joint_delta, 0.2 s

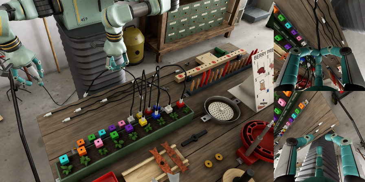R joints 107 71 -92 113 -113 114 -14, 415 -356 298, 4 15 -99, -94 -33 -9, 38, tips 0 -27 147, 23 14 147, -23 14 146. L joints 99 11 -92 99 -114 104 -126, 443 -36 246, 0 -5 -100, -100 4 0, 2, tips 0 11 132, 6 -4 132, -5 -6 131. Torso joints 369. Base. Camera 1109 -311 802, -62 36 -70, 50 86 0

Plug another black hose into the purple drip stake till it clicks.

R494463501513509498475499i500500500m500500500 L532585543554540515506498t500493496i493505494m506506494 B500500500
